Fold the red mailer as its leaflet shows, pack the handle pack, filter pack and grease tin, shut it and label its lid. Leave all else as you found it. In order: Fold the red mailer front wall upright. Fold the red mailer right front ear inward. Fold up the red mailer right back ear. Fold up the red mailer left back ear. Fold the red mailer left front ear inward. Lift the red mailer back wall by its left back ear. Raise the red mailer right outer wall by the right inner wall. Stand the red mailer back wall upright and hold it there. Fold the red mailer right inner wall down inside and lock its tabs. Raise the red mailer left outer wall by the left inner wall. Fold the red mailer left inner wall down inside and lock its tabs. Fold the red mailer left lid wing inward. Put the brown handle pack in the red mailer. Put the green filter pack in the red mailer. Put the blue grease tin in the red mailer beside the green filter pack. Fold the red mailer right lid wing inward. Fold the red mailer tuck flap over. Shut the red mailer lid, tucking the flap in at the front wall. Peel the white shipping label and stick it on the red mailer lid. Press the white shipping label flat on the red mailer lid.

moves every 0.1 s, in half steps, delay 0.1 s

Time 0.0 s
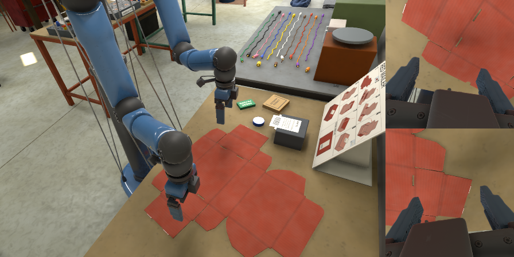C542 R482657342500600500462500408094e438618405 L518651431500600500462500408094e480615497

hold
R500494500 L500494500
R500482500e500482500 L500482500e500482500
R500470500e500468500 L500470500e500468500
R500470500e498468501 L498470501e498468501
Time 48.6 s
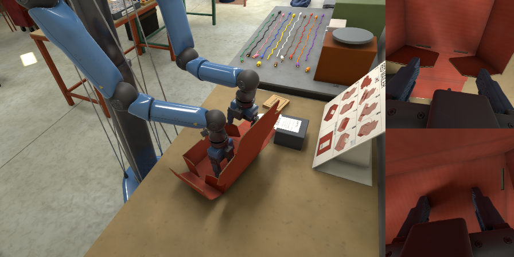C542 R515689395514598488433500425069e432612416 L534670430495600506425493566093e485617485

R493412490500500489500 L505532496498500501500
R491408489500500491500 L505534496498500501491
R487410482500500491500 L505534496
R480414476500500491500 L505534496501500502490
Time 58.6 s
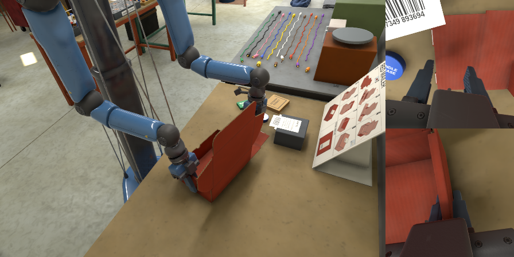C542 R487687373531591472434500425013e397619423 L549683447495600495423493437051e485618492

R500514500 L506514504500480500500
L502504499
hold
hold
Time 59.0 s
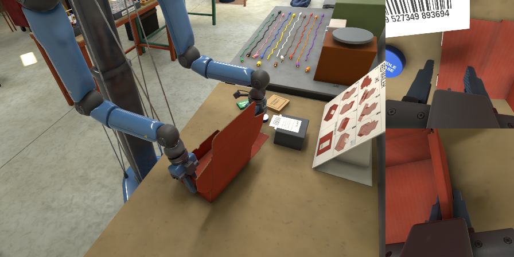C542 R486687373531591472433500425013e397619423 L550685448495600494431493428051e486617492

hold
hold
hold
L501500497
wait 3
L501518497
L498532496
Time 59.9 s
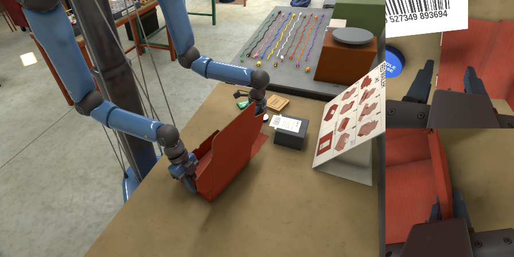C542 R486687373531591472433500425013e397619423 L550685448495600494431493428051e486618492

L498530495500502500500
L497520493
L492510488
L488506483498500501500
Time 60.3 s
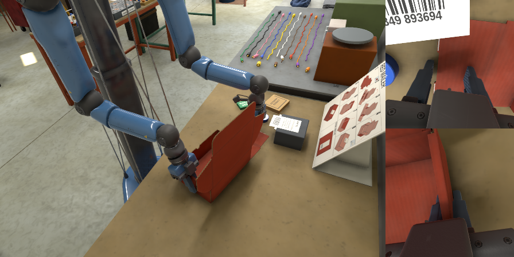C542 R486687373531591472433500425013e397619423 L550690447495600495431493428051e486617492

R500514500 L488500483491500495500
L491492489483502488500
L491488491476502485500
L491486489472498482500
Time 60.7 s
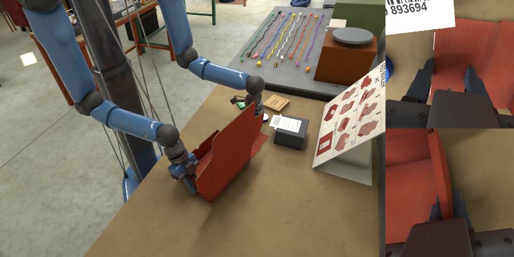C542 R486687373531591472433499425013e397619423 L549690445501600491430494429052e482618494

L490478487476490491500
L488470483482486504500
L483460477485492511500
L476456471486498513460
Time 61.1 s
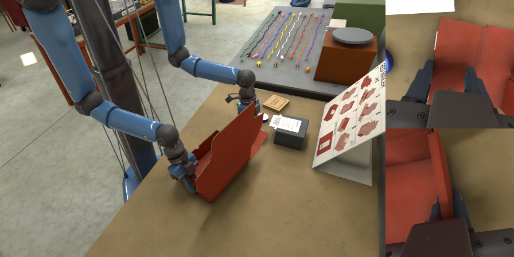C542 R486687372531591472433499425013e397619423 L548685444511596476434489425052e474619500

L469462466493502508460
L465474461500504500460
L470490467506504495500
L482502480511502491460
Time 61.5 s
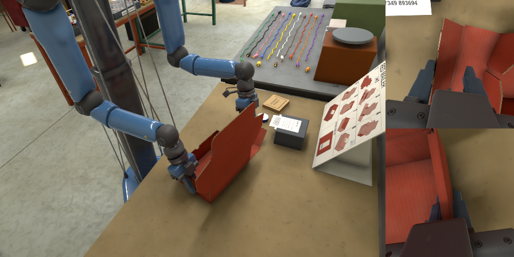C542 R486687372531591472433499425013e397619423 L543675439508596473434485426040e473619500

L492502488514500487500
L498504495516500486500
L498504496509500491500
hold
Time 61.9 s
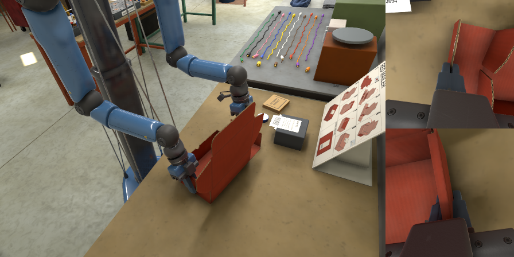C542 R486687372531591472433500426013e397619423 L540675436517597483433499426002e472619500

hold
L498480495
L492452488
L482434475
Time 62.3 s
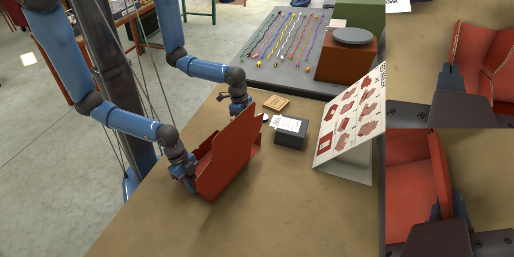C542 R486687372531591472433500425013e397619423 L540673436519597485433501425002e472619500

L470428463
L459436453
L454452446
L455472448
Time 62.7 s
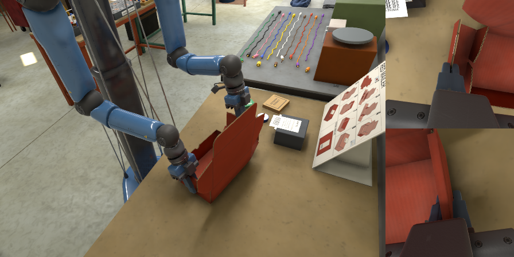C542 R486687373531591472433499426013e397619423 L534658429520597486433503425002e474619498

L463488457497500503540
L480498474497500503540
L493502490497500503540
L500502496497500503540
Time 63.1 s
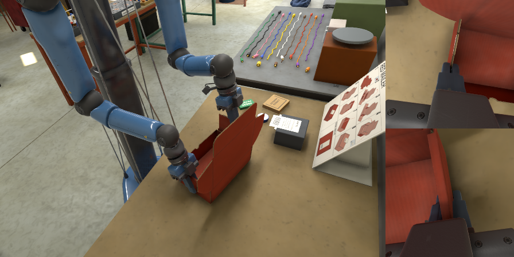C542 R486687373531591472433500425013e397619423 L527654421519597485433502425002e475619495

L504502498498500501540
L504500498500500500531
hold
hold
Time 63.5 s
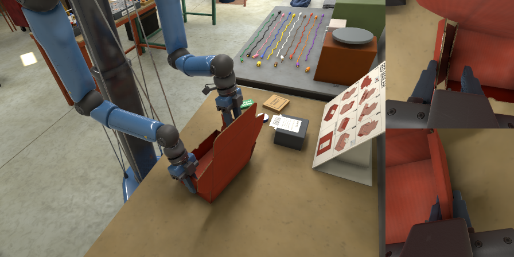C542 R486687373531591472433500425013e397619423 L527654421519597485433501425044e475619495

hold
hold
hold
L507500506
L516496515
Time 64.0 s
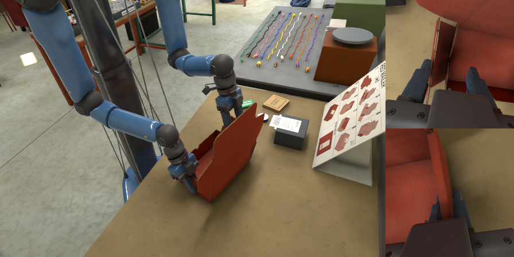C542 R486687373531591472433500425013e397619423 L527654421519597484433501425059e475619494

L533490535496500495500
L555488554489500494500
L572498562475500503500
L580508561462498513500
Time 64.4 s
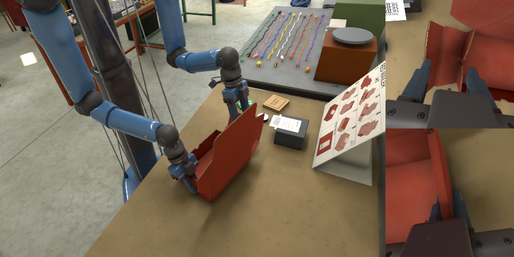C542 R486687373531591472433500425013e397619423 L536652430520595478433497426059e473619499

L577516564459496516500
L568524564462496517500
L548546549466496517500
L527566525471498518500
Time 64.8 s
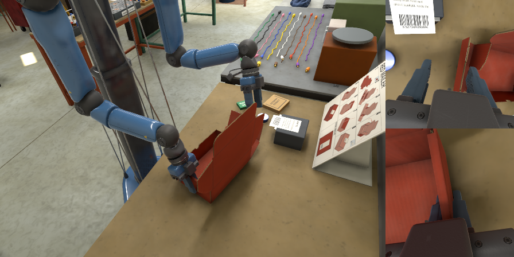C542 R486687373531591472434500425013e397619423 L551657444509586450437466430059e472619501

L494572492479498516500
L468566464487498510500
L446548439494500505500
L434524427497500503500
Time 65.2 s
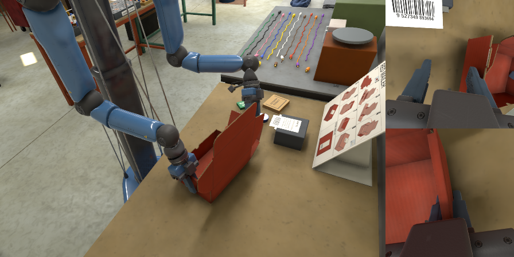C542 R486687373531591472434500425013e397619423 L548671440502578438442450435059e472619501

L431506424
L434498427
L439496433504500498500
L445498441507502497500
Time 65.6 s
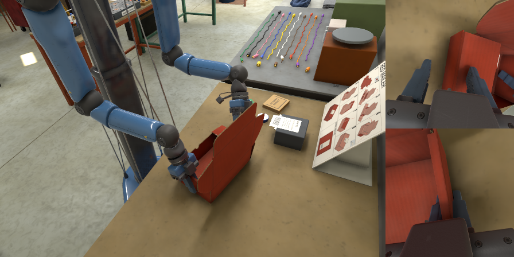C542 R486687373531591472434500425013e398619423 L534672424501578437443449436059e467619504

L467500465505502498500
hold
hold
hold
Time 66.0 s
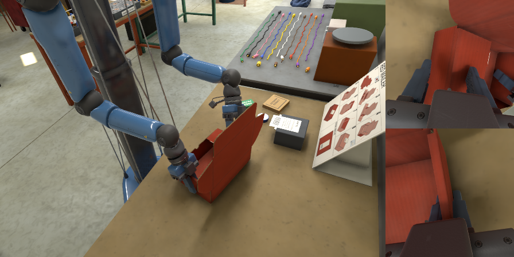C542 R486687373531591472434500425013e397619423 L528671418503579439442452435058e466619506

hold
L487502486506500495500
L477504478515500489488
L481516482520500482500
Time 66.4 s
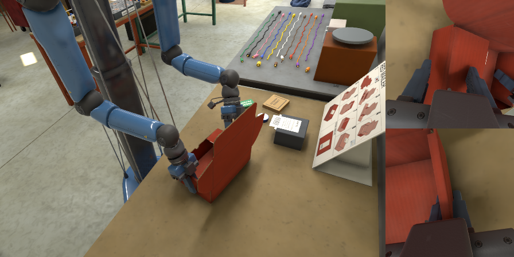C542 R486687373531591472434500425013e397619423 L526671417505581441441455433058e466619506

L493528490525500478500
L499536498527500477500
L503538503527500477500
L503542503526500480500
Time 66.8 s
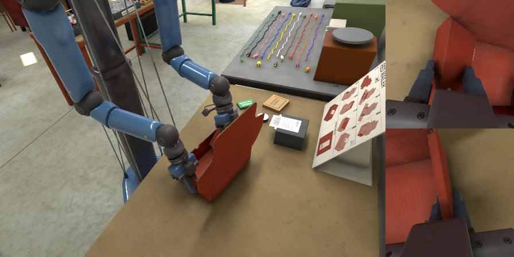C542 R486687373531591472434500425013e397619423 L524677415519588457435479427046e468619506

L504542500522500481500
L504536500516500486500
L505532502511500491488
L508522507506500495500
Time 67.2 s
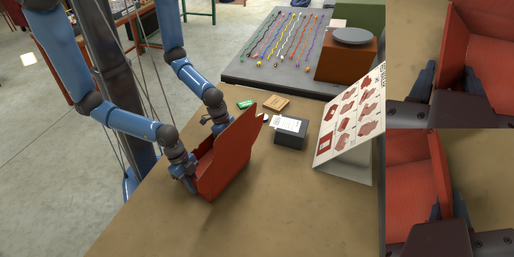C542 R486687373531591472434500425013e397619423 L525685416530591471434498425041e470619503

L509514511502500499490
L510510513500500500490
L508508514500500500490
L507506510500500500490
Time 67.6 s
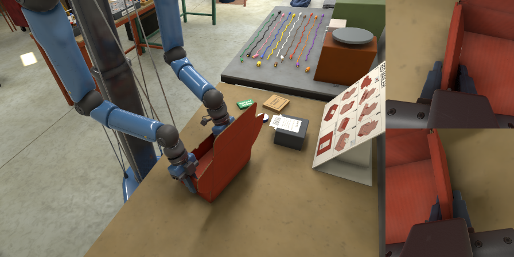C542 R486687373532591472434500425013e397619423 L526686418532591472434501425023e470619502

L504504505500500500490
L501504502500500500491
L501504502500500500492
hold
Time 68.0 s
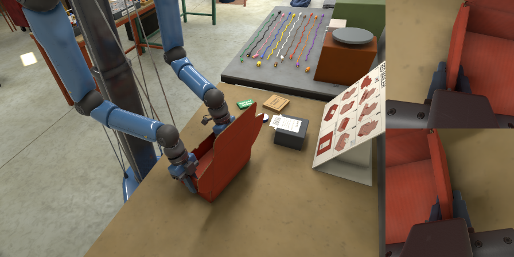C542 R486687373531591472434500425013e397619423 L527686418532591472434500425014e470619503

hold
hold
hold
hold
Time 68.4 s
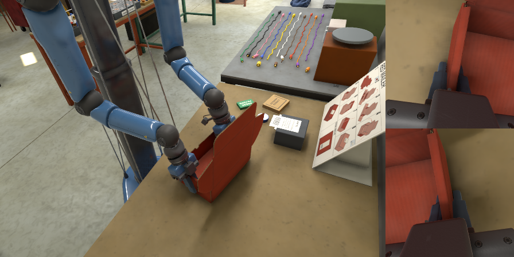C542 R486687373531591472434500425013e397619423 L527686419532591472434500425013e470619503

hold
hold
hold
hold
